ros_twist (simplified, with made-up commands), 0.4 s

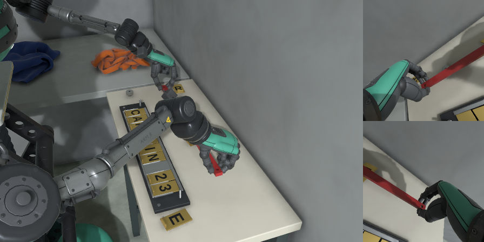R 495 -209 65, 3 0 -100, 100 2 3, 13, tips 15 30 125, 23 58 125, 6 58 126, -10 43 56, -22 42 50. L 485 211 67, 2 0 -100, -100 -3 -2, 13, tips 15 -31 124, 24 -58 125, 6 -59 125, -10 -42 56, -22 -41 51. Camera 228 -741 608, 26 78 -57, 95 -32 0

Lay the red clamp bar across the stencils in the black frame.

right_twist: {linear: {x: -0.173, y: -0.021, z: 0.001}, angular: {x: 0.02, y: 0.01, z: -0.02}}
right_gripper: {position: 0.000}
right_thumb: {thumb_x: 0.000, thumb_y: 0.000, thumb_z: 0.000}
right_index: {index_x: 0.000, index_y: 0.000, index_z: 0.000}
right_middle: {middle_x: 0.000, middle_y: 0.000, middle_z: 0.000}
right_ring: {ring_x: 0.000, ring_y: 0.000, ring_z: 0.000}
right_little: {little_x: 0.000, little_y: 0.000, little_z: 0.000}
left_twist: {linear: {x: -0.158, y: -0.022, z: 0.001}, angular: {x: 0.00, y: 0.01, z: -0.04}}
left_gripper: {position: 0.000}
left_thumb: {thumb_x: 0.000, thumb_y: 0.000, thumb_z: 0.000}
left_index: {index_x: 0.000, index_y: 0.000, index_z: 0.000}
left_middle: {middle_x: 0.000, middle_y: 0.000, middle_z: 0.000}
left_ring: {ring_x: 0.000, ring_y: 0.000, ring_z: 0.000}
left_little: {little_x: 0.000, little_y: 0.000, little_z: 0.000}
